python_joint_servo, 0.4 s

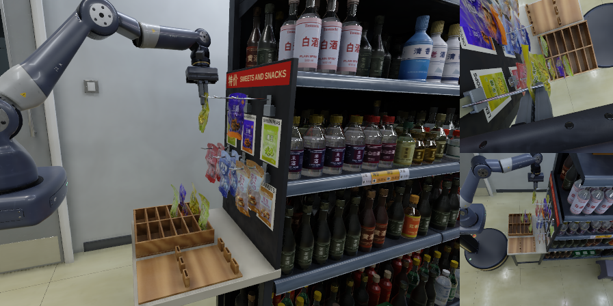R joints -18 48 38 -16 98 -73, 623 125 1185, 2 -27 -96, -100 0 -2, 2. Torso joints 583. Camera 370 -758 1203, 37 90 -22, 93 -37 3
arm.servo_j([-0.321, 0.833, 0.661, -0.272, 1.709, -1.281])
arm.gripper.move(0.002)
torso.move(0.583)

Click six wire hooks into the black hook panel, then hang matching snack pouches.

arm.servo_j([-0.318, 0.844, 0.662, -0.340, 1.505, -1.218])
arm.gripper.move(0.000)
